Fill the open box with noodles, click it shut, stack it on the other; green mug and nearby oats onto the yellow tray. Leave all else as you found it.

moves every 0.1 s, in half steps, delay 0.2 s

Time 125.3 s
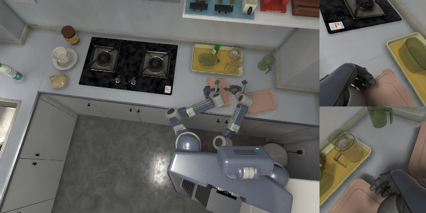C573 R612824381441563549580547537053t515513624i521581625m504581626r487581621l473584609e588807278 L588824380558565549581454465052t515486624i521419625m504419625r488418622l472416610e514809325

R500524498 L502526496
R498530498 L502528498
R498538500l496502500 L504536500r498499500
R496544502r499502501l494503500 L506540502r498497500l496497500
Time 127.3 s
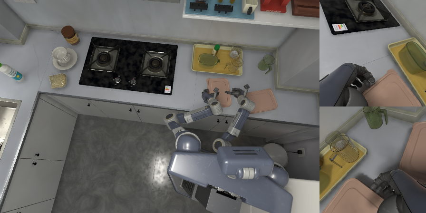C573 R617826374441562552581545538063t515507624i521586625m504585625r486588622l472589609e588811274 L584825373558559556581458460063t515492624i521414625m504415625r485410622l473414610e511818315

R498552498 L504554498
R496546496 L504546496l500499500
R496534496 L504534496l500499500
R486518498 L514520498
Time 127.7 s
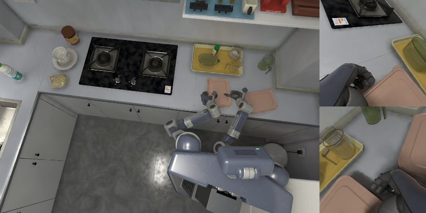C573 R617836374441562552581545538063t515507624i521586625m504585625r487586622l472589609e590815269 L584836373558559556581458460063t515492624i521414625m504415625r487413622l473416611e510823306

R474506498 L526506500l499498499
R470500496 L532500498l499498499e530502510
R474498496 L530498498l500498499e528504506
R478498498 L520498496l500499500e516500506
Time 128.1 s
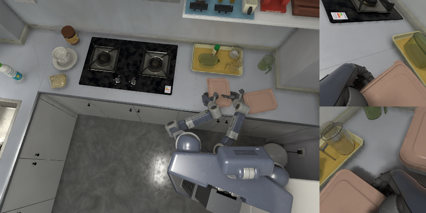C573 R613838374441562552581545538065t515507624i521588625m504586625r487586622l472589609e589816267 L588838373558559556581458460064t515492624i521413625m504414625r487413622l473416611e514824307

Ri499495501m500497501 L514500496502502498500i500505500e506498504
Ri499493501m500495501 Li500507501
R486502500i499491501m500494501 Li500508501m499506500l499498499
R486498500i499490500m500493500 L512498498i500510501l499498499
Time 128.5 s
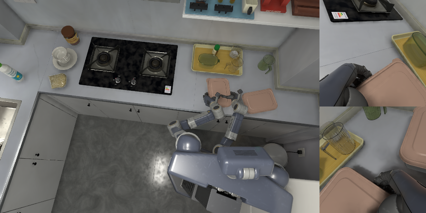C573 R612838373442562553582544537068t515507624i521592625m504590625r487587622l472589609e589816266 L589838373557559558582459461068t515492624i521409625m504410625r487413622l473415610e516824307

R486482500i500489500m500493500 L512482498i500511501m500507501r500502500l500498499
R486462500i500488500m500492500r500498500 L512462498i500512501m500508501l500499500
R486440500m500491500 L512440496
R484428498i500487500 L512428494i500513500m500509500e513474542
